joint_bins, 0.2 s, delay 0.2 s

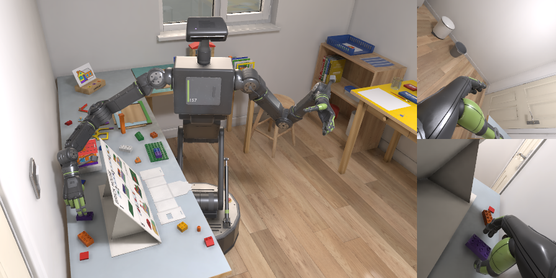R joints 27 59 -24 64 93 -48 -38, 531 -494 49, 10 12 -99, 96 26 13, 57, tips 15 11 124, 23 83 125, 7 83 125, -10 41 66, -22 39 59. L joints -10 40 69 121 89 -80 82, 353 466 387, 67 -74 -5, -68 -64 35, 96, tips 15 12 123, 21 -106 124, 4 -106 125, -13 -107 122, -28 -104 102. Torso joints 395. Base. Camera 1574 -29 1109, -83 3 -56, 2 100 3

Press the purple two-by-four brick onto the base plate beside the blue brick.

128 128 128 128 128 128 128 153 128 128 128 128 128 128 128 128 128 128 128 128 128 128 128 128 128 128 128 128 128 128 255 128 128 128 128 128 128 128 128 128 128 128 128 128 128 128 128 128 128 128
